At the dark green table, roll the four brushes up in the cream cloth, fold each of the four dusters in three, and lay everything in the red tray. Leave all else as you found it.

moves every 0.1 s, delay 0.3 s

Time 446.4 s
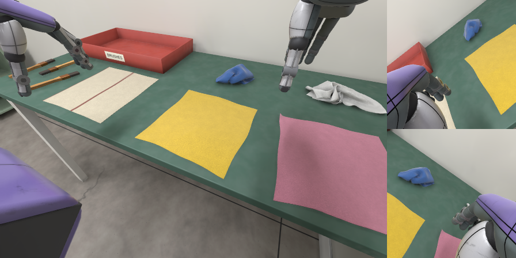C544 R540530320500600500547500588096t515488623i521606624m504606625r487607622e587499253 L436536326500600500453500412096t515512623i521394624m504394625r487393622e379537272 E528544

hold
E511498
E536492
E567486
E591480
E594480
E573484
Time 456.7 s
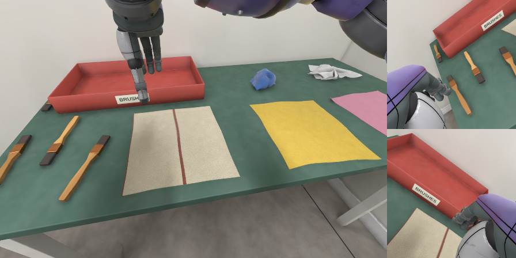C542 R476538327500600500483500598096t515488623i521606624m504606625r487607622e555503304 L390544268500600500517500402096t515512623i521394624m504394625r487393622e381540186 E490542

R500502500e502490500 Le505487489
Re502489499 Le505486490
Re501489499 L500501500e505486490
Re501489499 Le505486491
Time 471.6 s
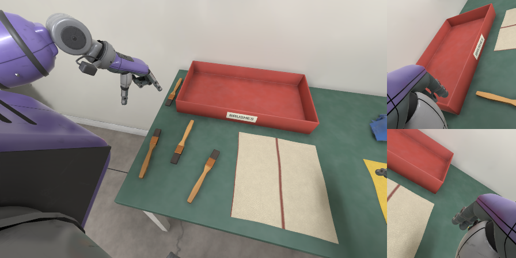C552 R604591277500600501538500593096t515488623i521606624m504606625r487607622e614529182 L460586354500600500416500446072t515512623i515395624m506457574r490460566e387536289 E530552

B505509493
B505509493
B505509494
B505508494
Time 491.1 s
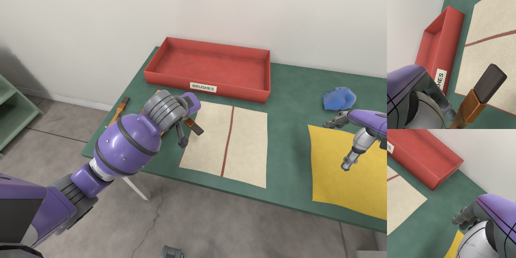C555 R588591304500600500512500599096t515488623i521606624m504606625r487607622e623528215 L493613344467587537428502431006t515468624i515440626m506455562r490457556e434598270 E515555

L543512481501483500500e546497502
L539514482500483500500e547496496
L535514484500484500500e540492502
L529518486500486500500e530490508
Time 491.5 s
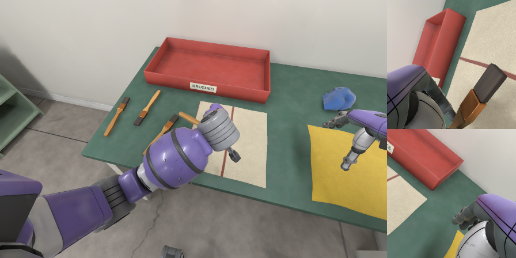C555 R589591304500600500513500599096t515488623i521606624m504606625r487607622e623528215 L515617333458586528449502414006t515468624i515440626m506455562r490457556e459599272 E515555

L521521490500489499500e520490510
L513521494500492499500e512491509
L506518496e505494508
L502511498e501498505
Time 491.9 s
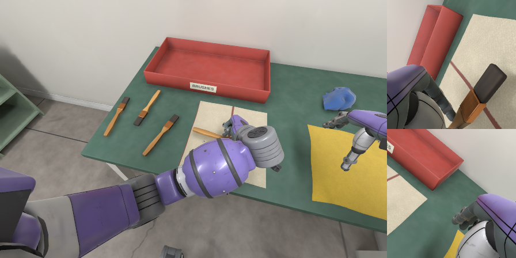C555 R588591304500600500512500599096t515488623i521606624m504606625r487607622e623528215 L528624327453586518469503405006t515468624i515440626m506455562r490457556e473595274 E515555

Le500500502
L500501500
hold
L500500500499499500500
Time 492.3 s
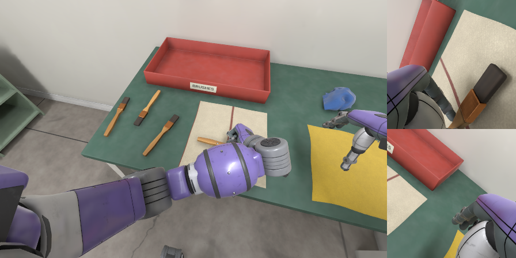C555 R589591304500600500512500599096t515488623i521606624m504606625r487607622e623528215 L531630325452586516474503404006t515468624i515440626m506455562r490457556e474594276 E515555

L500501500
L500502500e499498506
L500503500e497497508
L500503501e498497507
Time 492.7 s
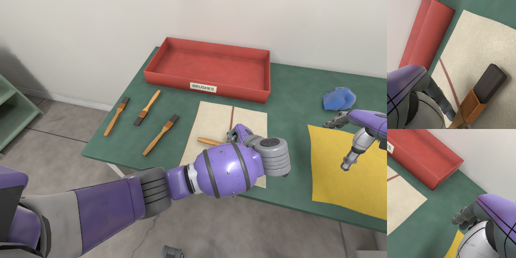C555 R589591304500600500512500599096t515488623i521606624m504606625r487607622e623528215 L531630325452587515474502403006t515468624i515440626m506455562r490457556e474594276 E515555

L500503500t503480493r500499500e498497505
L500503500e498497506
L500503500e498497506
L500503500e499498505
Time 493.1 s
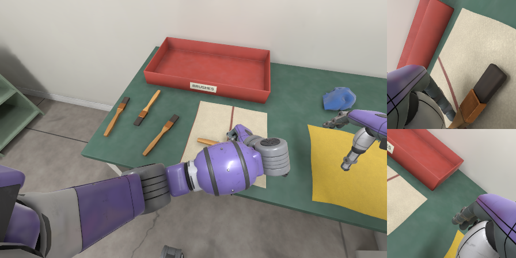C555 R589591304500600500512500599096t515488623i521606624m504606625r487607622e623528215 L531631325452587515475502403006t515468624i515440626m506455562r490457556e474593278 E515555

L500503500e499497505
L500503500e499497505
L500500500e500501499
hold
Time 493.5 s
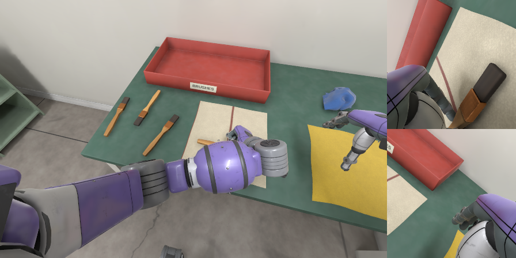C555 R589591304500600500512500599096t515488623i521606624m504606625r487607622e623528215 L531632325452587515475502403006t515468624i515440626m506455562r490457556e473591281 E515555

hold
hold
hold
hold
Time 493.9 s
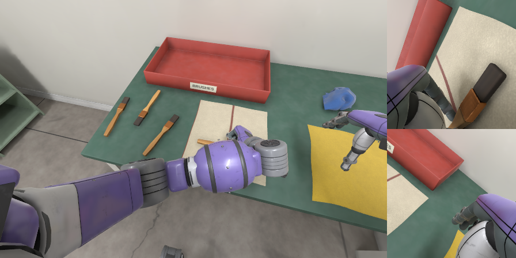C555 R588591304500600500512500599096t515488623i521606624m504606625r487607622e623528215 L531632325452587514475502403006t515468624i515440626m506455562r490457556e473592281 E515555

Lt502484495i503516494
Lt501494498i501506498
Lt500501500i500499500e499497504
Lt500501500
Lt500501500i500498500
Lt500502500i499498500
Lt500505500i499494500m500500501r500501501
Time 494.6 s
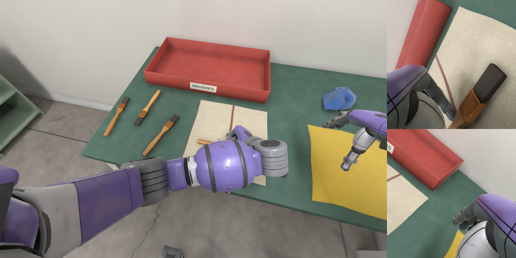C555 R589591304500600500513500599096t515488623i521606624m504606625r487607622e623528215 L531632325452587515474502403008t515470624i515439626m506455562r490457556e473591281 E515555

Lt500507500i499492500m500501505r500502505
Lt500504500i500494500m500501504r500503506
Lm500501507r500502506
Lr500501505
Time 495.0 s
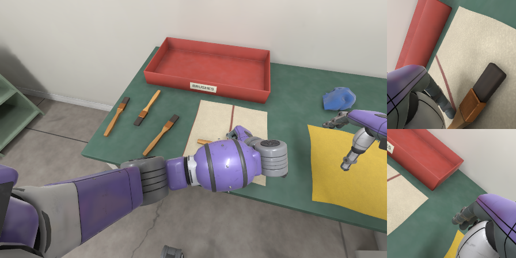C555 R589591304500600500512500599096t515488623i521606624m504606625r487607622e623528215 L531633325452587514474502403016t515475624i515433626m507455564r490458558e473591282 E515555

Lm500499504
Lm500500502r500500502
Lm500500502
Lm500500502r500500501
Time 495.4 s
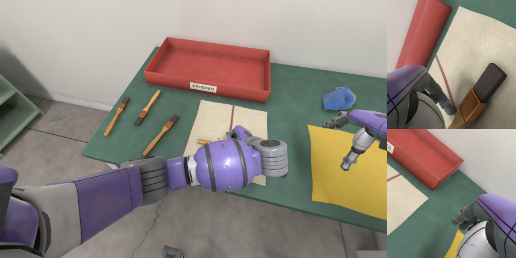C555 R589591304500600500512500599096t515488623i521606624m504606625r487607622e623528215 L531633325452587514474502403019t515477624i515429626m507457571r490460564e473591282 E515555

Lm500500502
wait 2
L499488500500501499500
L498477500500503498500
L495472501499508497500
L493476501497512496500
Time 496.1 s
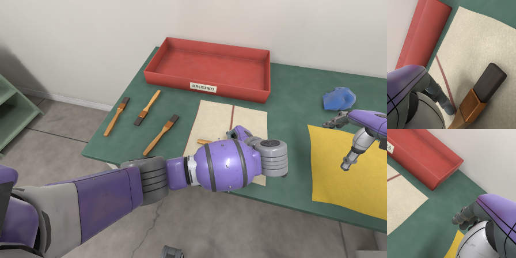C555 R589591304500600500512500599096t515488623i521606624m504606625r487607622e623528215 L531632325452587515474502403019t515477624i515429626m507457574r490460566e473591282 E515555

L488482502497515496500
L483487503496517496500e463498512
L478491504496518497500
L475491506496518497500
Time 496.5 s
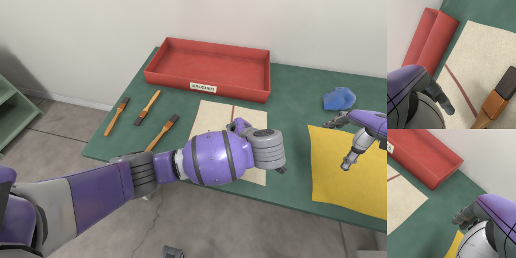C555 R589591304500600500512500599096t515488623i521606624m504606625r487607622e623528215 L528621326460590519459502409019t515477624i515429626m507457574r490460566e463591286 E515555

L473493506496517497500
L471494506496517496500
L468494507496517496500
L466494508496518496500
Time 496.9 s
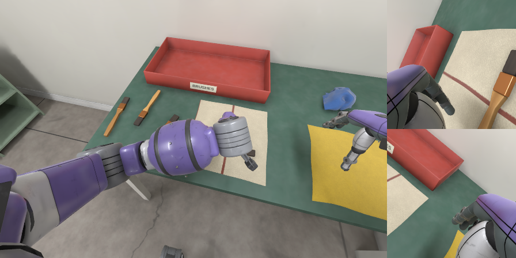C555 R589591304500600500512500599096t515488623i521606624m504606625r487607622e623528215 L518617328470593523437499422019t515477624i515429626m507457574r490460566e444589289 E515555

L467496508495518496500
L468498507495518497500
L470498507496517497500
L470498507496517496500
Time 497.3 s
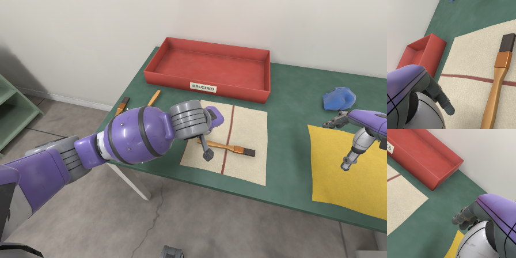C555 R589591304500600500512500599096t515488623i521606624m504606625r487607622e623528215 L505615331482595524419499441019t515477624i515429626m507457574r490460566e423582289 E515555

L473499506495517496500
L475499507495518497500
L478500506495518499500
L479501506495518500500
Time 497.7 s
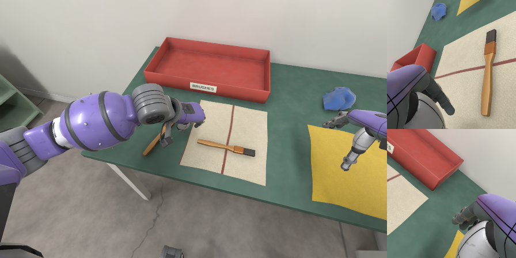C555 R589591304500600500512500599096t515488623i521606624m504606625r487607622e623528215 L495615333491597522408500460019t515477624i515429626m507457574r490460566e409574288 E515555

L481501505495518501500
L482501505495518501500
L482503505495518501500
L482503505495518501500
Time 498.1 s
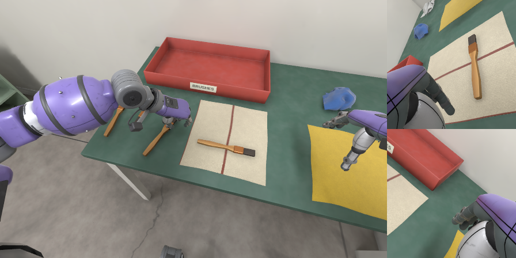C555 R589591304500600500512500599096t515488623i521606624m504606625r487607622e623528215 L486615336497598517401500485019t515477624i515429626m507457574r490460566e400564288 E515555

L484503505495518501500
L485504505495518501500e507497509
L485505505495518501500
L485505504496518501500
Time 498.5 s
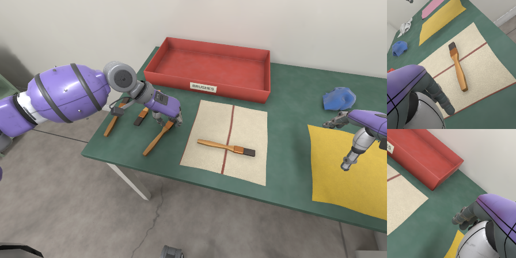C555 R589591304500600500512500599096t515488623i521606624m504606625r487607622e623528215 L478616338500599510401498514019t515477624i515429626m507457574r490460566e400561290 E515555

L486506503496517501500
L488505504496515501500
L492504503497512501500
L495503502498508501500
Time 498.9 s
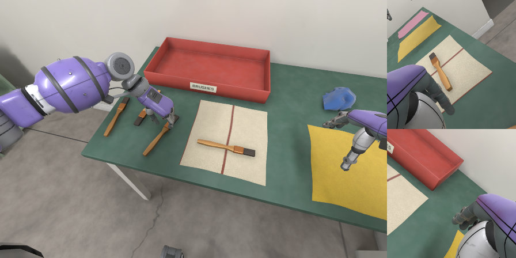C555 R589591304500600500512500599096t515488623i521606624m504606625r487607622e623528215 L472618339501600504408499538019t515477624i515429626m507457574r490460566e404561294 E515555

hold
L499501500
hold
L500500500500500500500
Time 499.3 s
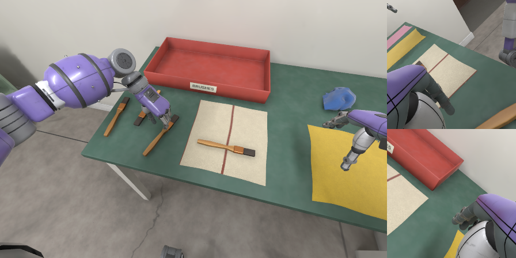C555 R589591304500600500512500599096t515488623i521606624m504606625r487607622e623528215 L469619340500600500413500550019t515477624i515429626m507457574r490460566e408561297 E515555

L500501500
L500505500
L501510500
L501515501
L501518501
L501518501
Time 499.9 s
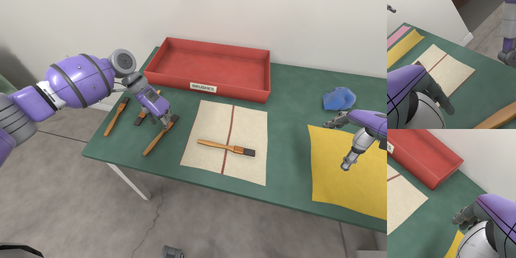C555 R589591304500600500512500599096t515488623i521606624m504606625r487607622e623528215 L469620340500600500413500550019t515477624i515429626m507457574r490460566e408562297 E515555

L501516501
L500512500
L500509500
hold
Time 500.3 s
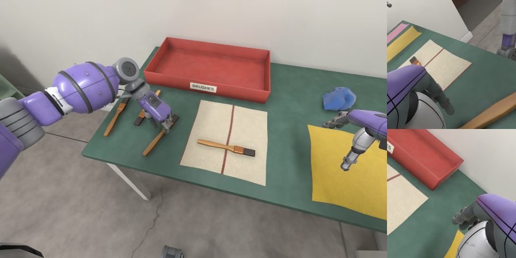C555 R589591304500600500512500599096t515488623i521606624m504606625r487607622e623528215 L470628341500600500413500550019t515477624i515429626m507457574r490460566e411565297 E515555

hold
hold
L500500500
L500501500
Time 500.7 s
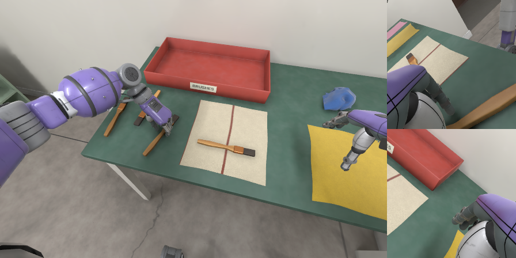C555 R589591304500600500512500599096t515488623i521606624m504606625r487607622e623528215 L470631341500600500413500550019t515477624i515429626m507457574r490460566e412566297 E515555

L500502500
L500503500
L500503500
L500503500
L500503500
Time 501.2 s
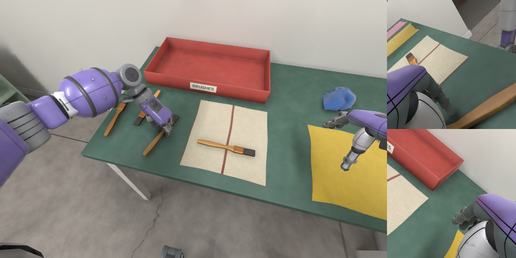C555 R589591304500600500512500599096t515488623i521606624m504606625r487607622e623528215 L470631341500600500413500550019t515477624i515429626m507457574r490460566e412566297 E515555

L500503500
L500502500
L500502500
L500503500
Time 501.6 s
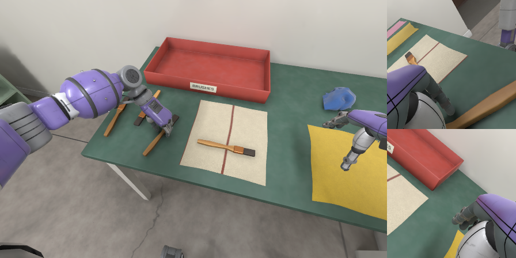C555 R589591304500600500512500599096t515488623i521606624m504606625r487607622e623528215 L470632341500600500413500550019t515477624i515429626m507457574r490460566e412567297 E515555

L500500500
Li500500499
hold
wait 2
Li500500501
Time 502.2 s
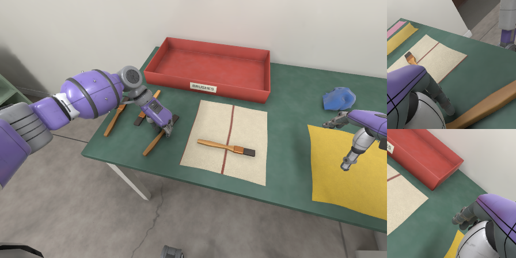C555 R589591304500600500512500599096t515488623i521606624m504606625r487607622e623528215 L470633341500600500413500550018t515477624i515430625m507456574r490460566e412567296 E515555

Lt500497500
Lt500495500i500503500
Lt500495500i500505500
Lt500496500i500505500
Lt500496500i500505500
Lt500496500i500505500
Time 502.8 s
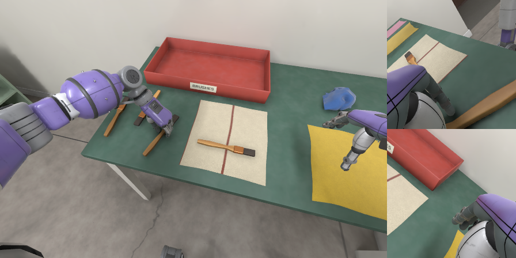C555 R589591304500600500512500599096t515488623i521606624m504606625r487607622e623528215 L470633341500600500413500550014t515473624i515431625m507456574r490460566e412567297 E515555

Lt500496500i500505500
Lt500498500
Lt500493498i501508498m500500499r500500499
L499500500t501486495i502514495m500500497r500500497
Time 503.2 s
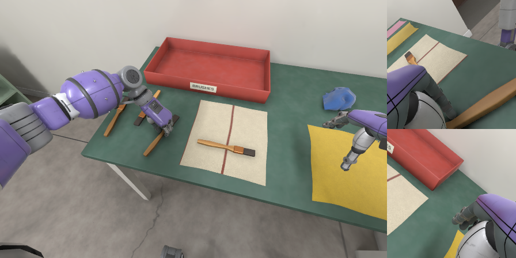C555 R589591304500600500512500599096t515488623i521606624m504606625r487607622e623528215 L470633341500600500413500550007t515469625i515437626m507456574r490460566e412567297 E515555

Lt502480493i503519492
Lm500500497r500500497
Lt502480493i503519493m500500497r500500497
Lm500500497r500500497
Lm500500497r500500497
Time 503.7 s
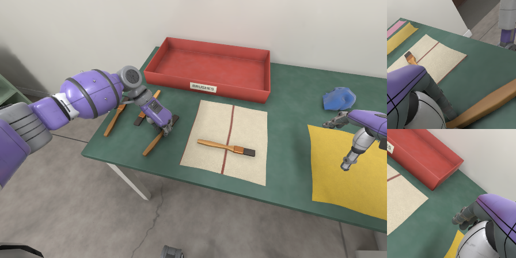C555 R589591304500600500512500599096t515488623i521606624m504606625r487607622e623528215 L469633341500600500413500550005t515468624i515439625m507456572r490460564e412567296 E515555

L501498500
L501489500499499500500m500500497r500499497
L501478500499496500500
L504474500500491500500m500500497
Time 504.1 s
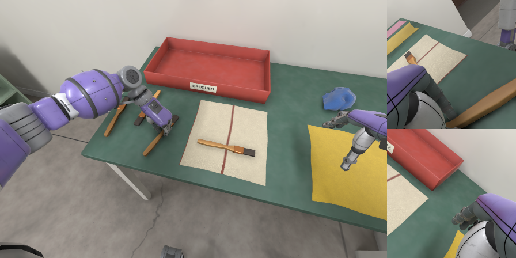C555 R589591304500600500512500599096t515488623i521606624m504606625r487607622e623528215 L469633341500600500413500550005t515467624i515439625m507456568r490460560e412567296 E515555

L507475499500487500500r500499499
L510481498499484500500
L513487499499482500500m500499499r500499499
L516492499500482500500
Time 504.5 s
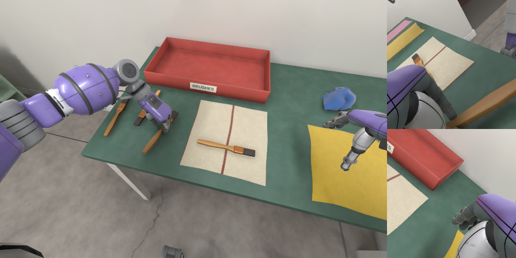C555 R589591304500600500512500599096t515488623i521606624m504606625r487607622e623528215 L470625341500600500410500544005t515467624i515439625m507456565r490459557e409565296 E515555

L518493498500482500500
L520494498500482500500
L522494498500482500500
L523496498500482500500
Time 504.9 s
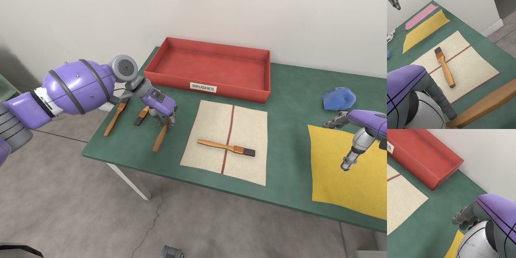C555 R589591304500600500512500599096t515488623i521606624m504606625r487607622e623528215 L476619340500600499402500521005t515467624i515439625m507455563r490458556e405563294 E515555

L524497498500482500500
L525497498500482500500e505502503
L524497498500482500500
L524498498501482500500
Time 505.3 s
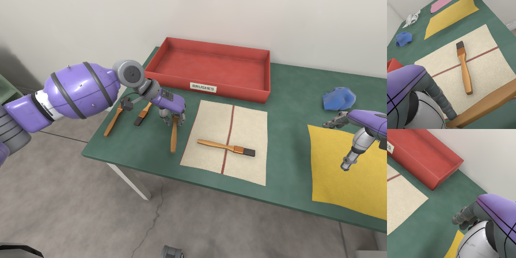C555 R589591304500600500512500599096t515488623i521606624m504606625r487607622e623528215 L486617339499600499400499492005t515467624i515439625m507455563r490458556e406564293 E515555

L523500497500482500500
L523500497500482500500
L524500496500481500500
L525501496500482500500
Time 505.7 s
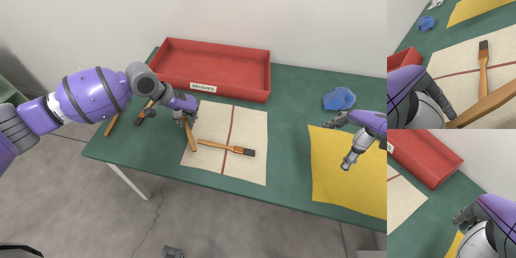C555 R589591304500600500512500599096t515488623i521606624m504606625r487607622e623528215 L495616338499600499405499470005t515467624i515439625m507455563r490458556e409566295 E515555

L526502496500482500500
L527503497501482500500
L527503496501481500500
L527504496500482500500
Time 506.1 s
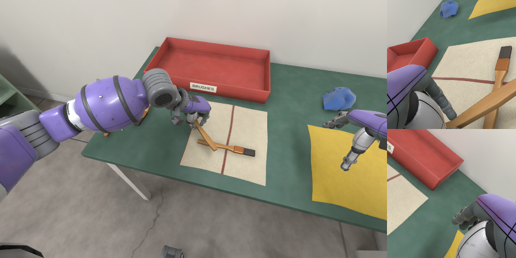C555 R589591304500600500512500599096t515488623i521606624m504606625r487607622e623528215 L505616337499600499416499446005t515467624i515439625m507455563r490458556e416572295 E515555

L526505496500482500500
L525506496500482500500
L523507496501482500500
L521508495501482500500
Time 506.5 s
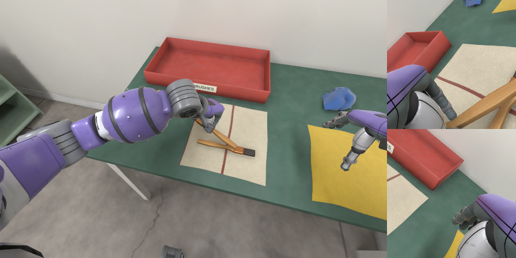C555 R589591304500600500512500599096t515488623i521606624m504606625r487607622e623528215 L517618335500600499435499424005t515467624i515439625m507455563r490458556e432581295 E515555

L518510495500482500500
L514513497500484500500e524508494
L511516497500487501500
L506517498501492501500
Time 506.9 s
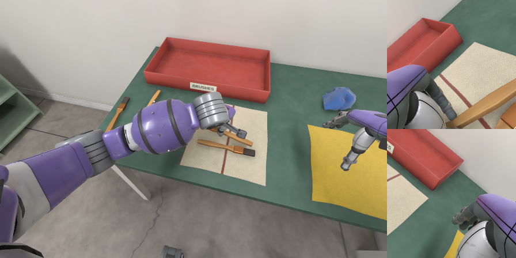C555 R589591304500600500512500599096t515488623i521606624m504606625r487607622e623528215 L526621334500600499455499411005t515467624i515439625m507455563r490458556e442585293 E515555

L503517499500496500500
L501511500
hold
L500500500501500500500
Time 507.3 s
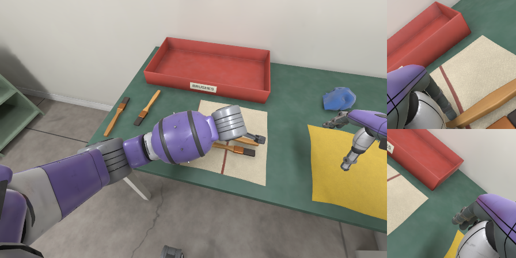C555 R588591304500600500512500599096t515488623i521606624m504606625r487607622e623528215 L530628332499600499473499404005t515467624i515439625m507455563r490458556e451589290 E515555

hold
hold
L500501500
L500503500
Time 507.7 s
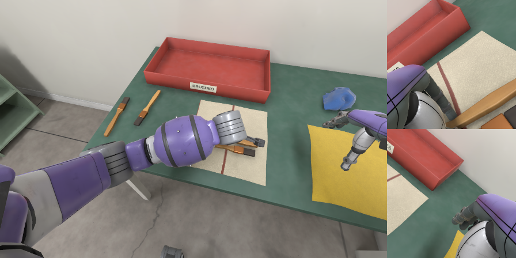C555 R589591304500600500512500599096t515488623i521606624m504606625r487607622e623528215 L531630332500600499474499403005t515467624i515439625m507455563r490458556e451589289 E515555

L500505500
L501505500
L501504501
L500503501
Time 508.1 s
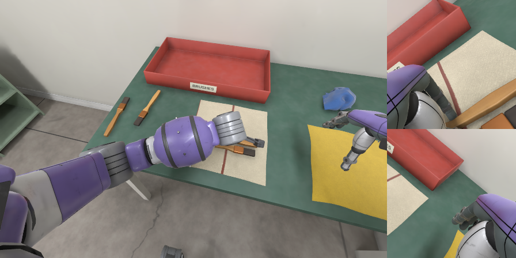C555 R589591304500600500512500599096t515488623i521606624m504606625r487607622e623528215 L530630333500600500474500403005t515467624i515439625m507455563r490458556e451589289 E515555

hold
L500500500500499500500
L500500500
hold
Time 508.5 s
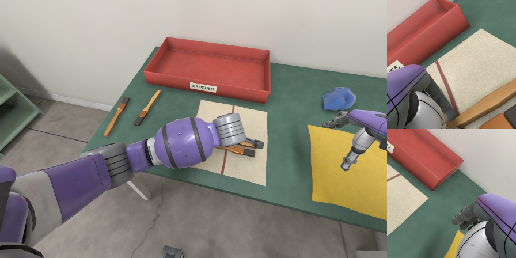C555 R589591304500600500512500599096t515488623i521606624m504606625r487607622e623528215 L531632333500600500474500403005t515467624i515439625m507455563r490458556e451590289 E515555

Lt502485495i503515495r500499500
Lt501495499i501505499r500499500
Lt500501500i500499500r500501500
Lt500501500i499499500r500501500
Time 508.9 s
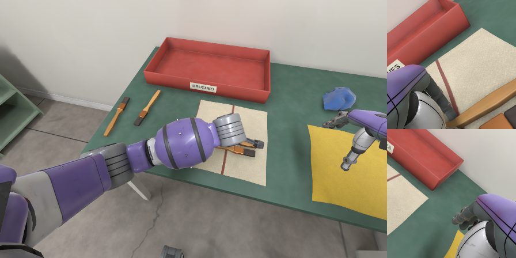C555 R589591304500600500512500599096t515488623i521606624m504606625r487607622e623528215 L531632333500600500475499403005t515467624i515439625m507455563r490458556e451590289 E515555

Lt500502500i500499500
Li500499500
hold
Lt500501500
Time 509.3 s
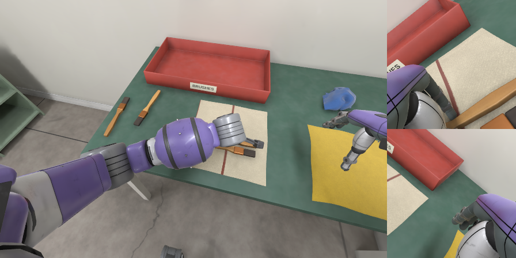C555 R589591304500600500512500599096t515488623i521606624m504606625r487607622e623528215 L531632333500600500475500403008t515469624i515437626m507455563r490458556e451590289 E515555

hold
hold
hold
hold
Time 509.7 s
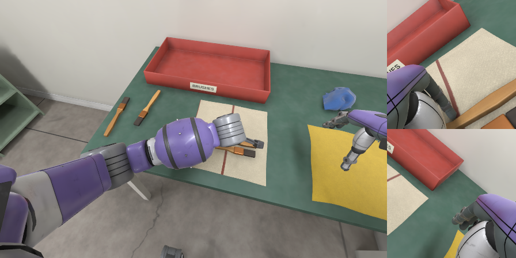C555 R589591304500600500512500599096t515488623i521606624m504606625r487607622e623528215 L531632333500600500475500403009t515470624i515436626m507455563r490458556e451590289 E515555

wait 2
L500489499
L500480499501501499500
L499484500m500500502r500500502
L499495500500500500500m500499504r500501505
Lm499500505r500502506
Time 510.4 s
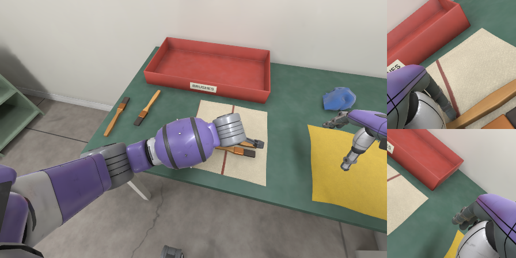C555 R589591304500600500512500599096t515488623i521606624m504606625r487607622e623528215 L531630333500600500475500403010t515470624i515436626m507455563r490458556e451590289 E515555

Lm499501507r500502506
L500499501500501500500t500502500i500498499r500501505
L495494503500504501500t500506500i500494499m500500502
L490488507500508502500m500500502
